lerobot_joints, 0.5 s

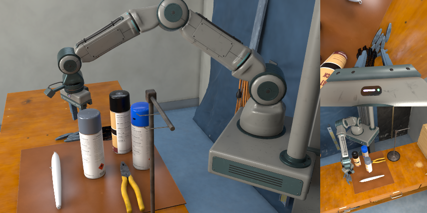R joints -15 51 24 71 -28 66 -32, 624 277 989, 3 -11 -99, 97 -24 6, 42. Torso joints 575. Camera -126 1104 1575, 42 -79 -45, -89 -46 0
{"j1.pos": -15.2, "j2.pos": 50.6, "j3.pos": 24.2, "j4.pos": 70.9, "j5.pos": -27.8, "j6.pos": 65.6, "j7.pos": -31.9, "grip.pos": 38, "t1.pos": 575.4}

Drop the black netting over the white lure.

{"j1.pos": -3.8, "j2.pos": 37.5, "j3.pos": 24.4, "j4.pos": 95.1, "j5.pos": -19.0, "j6.pos": 51.3, "j7.pos": -22.4, "grip.pos": 38, "t1.pos": 575.4}
